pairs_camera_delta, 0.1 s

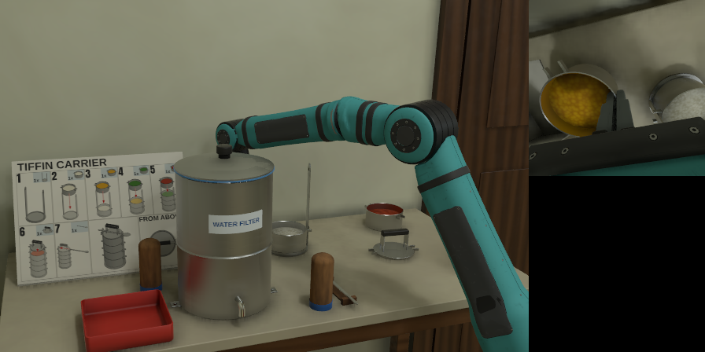R -79 108 1706, -1 96 28, 94 -9 33, 2. Base. Camera 679, 2 -96 -29

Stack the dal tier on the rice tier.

position x=+5 y=-74 z=-22 rotation rx=+0.2 ry=+1.3 rz=+1.0 grip=-2 | base forward=+0 left=+0 turn_left=+0.0
